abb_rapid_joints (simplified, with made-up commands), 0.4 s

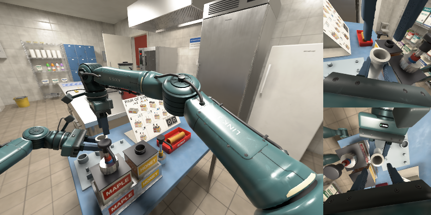R joints 112 0 -105 44 -64 96 -60, 569 -18 248, -1 1 -100, 97 22 0, 55. L joints 75 22 -70 57 136 -71 -77, 569 -3 173, -15 -91 -37, -99 16 1, 33. Torso joints 330. Base. Camera 112 -42 496, 83 -42 -38, -45 -89 0
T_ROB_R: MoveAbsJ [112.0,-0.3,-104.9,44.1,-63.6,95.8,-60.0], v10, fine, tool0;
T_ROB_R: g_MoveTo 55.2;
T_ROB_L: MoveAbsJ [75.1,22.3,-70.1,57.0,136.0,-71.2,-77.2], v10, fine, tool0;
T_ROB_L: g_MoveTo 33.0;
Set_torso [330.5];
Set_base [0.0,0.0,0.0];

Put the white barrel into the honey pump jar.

T_ROB_R: MoveAbsJ [109.1,-1.4,-105.5,45.3,-64.9,92.5,-58.1], v100, fine, tool0;
T_ROB_L: g_MoveTo 0.4;
Set_base [0.0,0.1,0.0];
